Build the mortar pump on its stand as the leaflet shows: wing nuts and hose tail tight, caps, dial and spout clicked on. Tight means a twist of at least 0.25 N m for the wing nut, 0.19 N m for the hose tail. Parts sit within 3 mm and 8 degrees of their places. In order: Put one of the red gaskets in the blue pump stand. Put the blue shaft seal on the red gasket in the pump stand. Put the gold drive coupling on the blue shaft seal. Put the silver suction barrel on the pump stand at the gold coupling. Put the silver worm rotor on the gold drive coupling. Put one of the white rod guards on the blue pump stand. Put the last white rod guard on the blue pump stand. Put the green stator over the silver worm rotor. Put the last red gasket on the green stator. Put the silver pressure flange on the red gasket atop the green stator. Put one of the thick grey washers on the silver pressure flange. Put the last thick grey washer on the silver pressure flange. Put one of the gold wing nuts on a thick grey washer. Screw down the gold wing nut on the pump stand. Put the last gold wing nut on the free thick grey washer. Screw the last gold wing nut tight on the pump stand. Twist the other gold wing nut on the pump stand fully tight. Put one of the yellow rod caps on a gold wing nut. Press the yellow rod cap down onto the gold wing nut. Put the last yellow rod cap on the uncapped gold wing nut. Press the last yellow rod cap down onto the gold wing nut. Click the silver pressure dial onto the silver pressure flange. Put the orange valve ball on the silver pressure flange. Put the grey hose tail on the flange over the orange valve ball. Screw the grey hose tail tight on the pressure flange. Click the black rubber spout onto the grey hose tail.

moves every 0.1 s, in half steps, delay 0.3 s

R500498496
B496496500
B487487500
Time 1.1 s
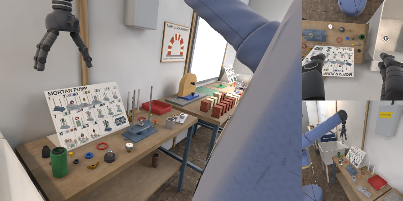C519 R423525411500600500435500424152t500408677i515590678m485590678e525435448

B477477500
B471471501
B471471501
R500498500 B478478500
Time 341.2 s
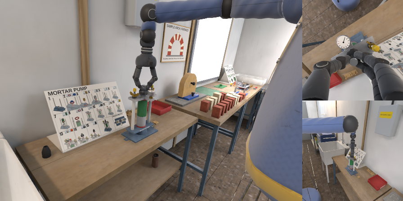C519 R496557477502600502404502473010t500483676i515513677m485517678e596445496

R501494498t500495500i500507500m500505500
R501496498t500495500i500509500m500505500
Ri500508501m500503500
Rt500498500i500503501m500501500
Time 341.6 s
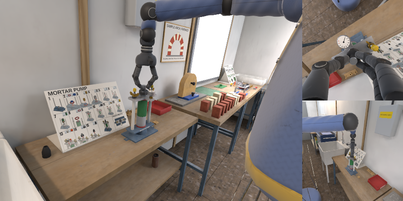C519 R496556477502600503404502473018t500479676i515517677m485521677e596442496

hold
hold
R500498496
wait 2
R500476496t500499500i500501500m500501500e502476497
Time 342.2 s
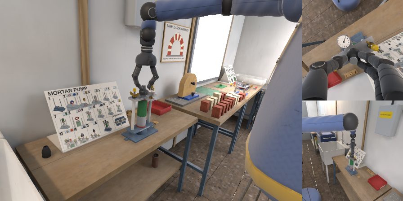C519 R496556477502600503404503472028t500474676i515524678m485524677e596441495

R498450495e500448491
R486420488e495440488
R472414477e477446484
R440454456e432434470
R410504440e392442459
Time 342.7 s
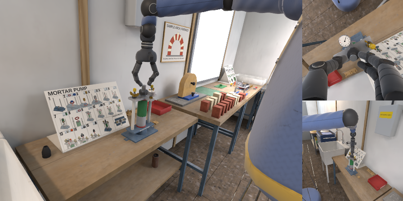C519 R496549477502600503404502473029t500473676i515525678m485525677e596436494

R398538433e379482461
R401552435e392522471
R408556436499502502500e400540473
R408556436498502503500e398550470
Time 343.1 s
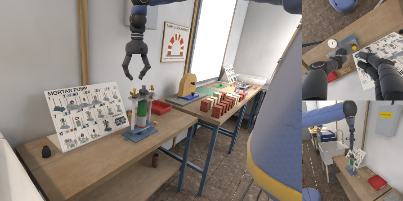C519 R481543467502600503404503472030t500473676i515525678m485525677e581422488

R406554435e401550464
R403556431e398548456
R403558431e400554453
R402556433e403556447
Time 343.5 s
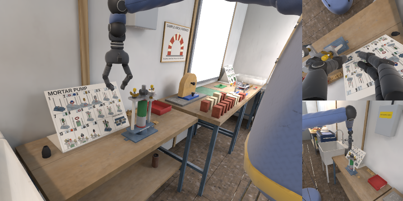C519 R460556454502600502404503473030t500473676i515525678m485525677e558428481

R402558433e406558442
R404558434500500504500
R406556435
R408556436499502502500
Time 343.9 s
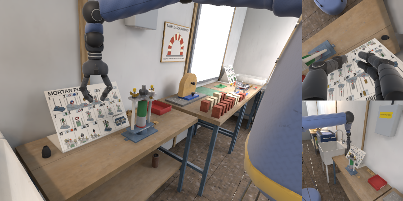C519 R438568440502600501404502473030t500473676i515525678m485525677e535437469

R404558434
R405558437501500503500
R409564437
R416570441
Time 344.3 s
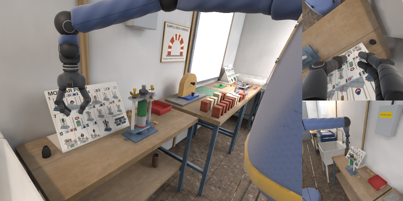C519 R417581427502600500403502474030t500473676i515525678m485525677e515450454

R436582455e446578409
R459588472e464576426
R480574486500500504500e480562454
R493544496e495540476
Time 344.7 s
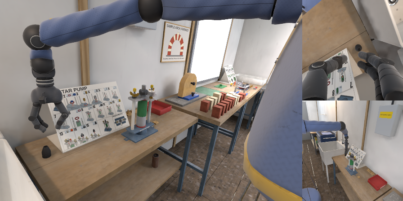C519 R398595414502600500404502474030t500473676i515525678m485525678e498465433

R502522501
hold
R502498501
hold
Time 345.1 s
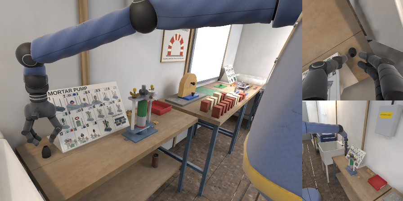C519 R393609411501600500404501473030t500473676i515525678m485525678e492476422

hold
hold
R503496499
R503498502
hold
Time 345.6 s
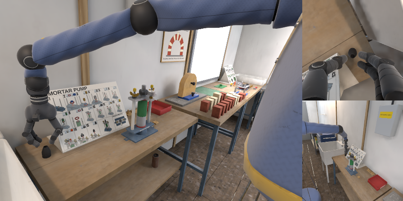C519 R393610411500600500404500474030t500473676i515525678m485525678e493477422

hold
hold
R503508495t500495500i500505500m500505500
R504520493501502498500
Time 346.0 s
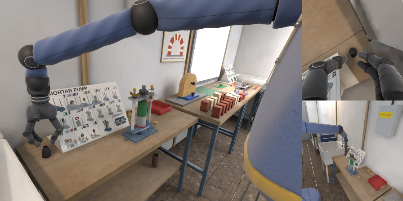C519 R394610412500600500404500474030t500473676i515525678m485525678e493477423

R503532495
R502536497
R502536497
R502532497
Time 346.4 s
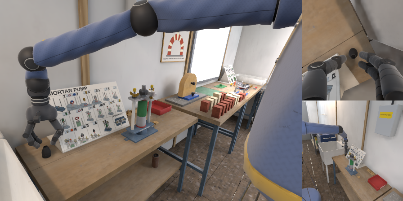C519 R394612412500600500403500474037t500470676i515529678m485529678e493479421

R504526498
R503514499
hold
hold
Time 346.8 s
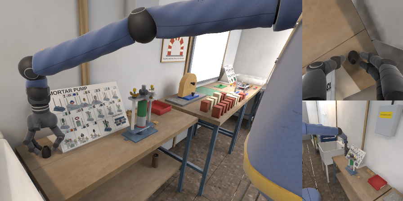C519 R394621411501600500403501474039t500468676i515530678m485530678e492486418

hold
R501498498t500504500i500495500m500496500
hold
Ri500495500
Rt500504500i500495500m500496500
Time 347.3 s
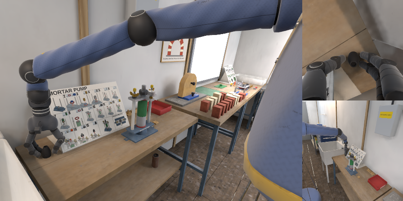C519 R394623411501600500403501474039t500468676i515530678m485530678e492487417

Ri500495500
Rt500504501i500499500m500496501
Rt500498501m500496501
Rt500498500m500499500
Rt500507497i500493498m500496498
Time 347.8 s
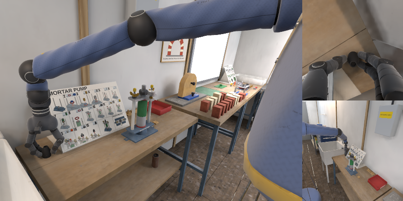C519 R394623411501600500403501474028t500474676i515524678m485525678e492487417

Rt500514496i500490497m500492497
Rt500512496
R504486498t500512496i500490497m500491497
R504468498i500489497
R503440499t500512496
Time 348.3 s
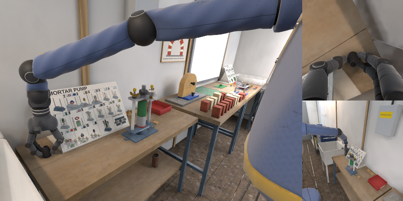C519 R394623411501600500403501474025t500475676i515523678m485522678e492487417

R501410498e503438520
R506390501t500514495i500488496m500490496
R516380509500500500500t500515495i500487496m500489496
R531384518t500516494i500486495m500488496
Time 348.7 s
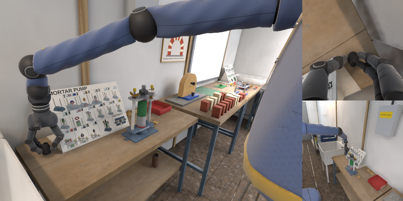C519 R394617411500600501403501475025t500475676i515522678m485522678e493483421

R548390529e538422563
R564404541e548428569
R579418552e564442582
R592436557e573454585
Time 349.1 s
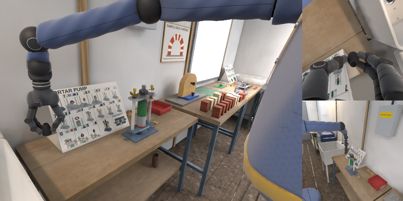C519 R398592414499600501403500474024t500475676i515522678m485522677e498464432

R594446561498498499500e576456580
R596452562
R598454563
R599454561e586470567
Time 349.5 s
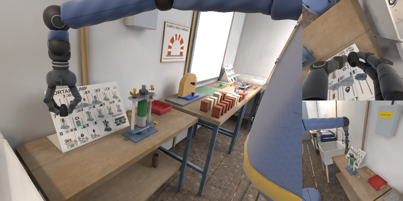C519 R414575424499600501403499474024t500475676i515522678m485522677e512449451

R599456561e585464557
R598452563499498497500
R598454563
R598452563
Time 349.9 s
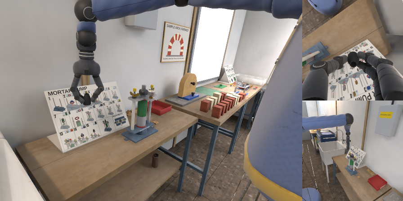C519 R435565438498600501404499474024t500475676i515522678m485522677e533440469

R598454563e594474542
R596454562e598470537
R598454563e605472534
R599454561499498497500e605480530
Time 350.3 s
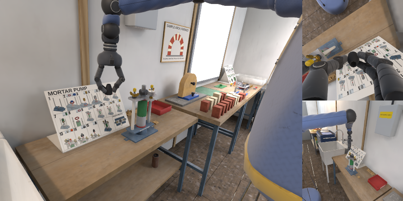C519 R456555452498600501404499473024t500475676i515522678m485522677e555433481

R598454563e605482525
R594460561e598490521
R585476553e589498518
R559500538e558508512
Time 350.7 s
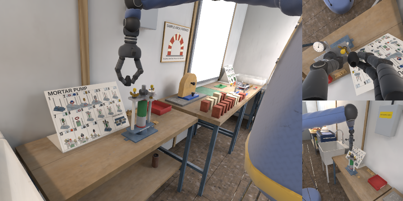C519 R475547464498600500404499473024t500475676i515522678m485522677e579426489

R528524516e521516507
R504530500
R498522496
R499510497
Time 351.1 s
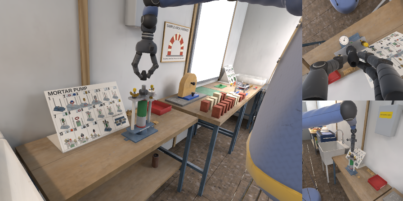C519 R495541477499600500404499472024t500475676i515522678m485522677e598425492

hold
R502496497
hold
hold
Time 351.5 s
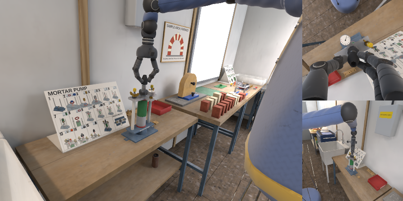C519 R496547478500600500404500472024t500475676i515522678m485522677e598428493

hold
hold
R498496495
R497496494
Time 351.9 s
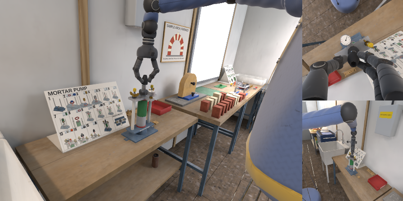C519 R496547478500600500404500472024t500475676i515522678m485522677e598428493

R498496495
hold
Ri500485494
hold
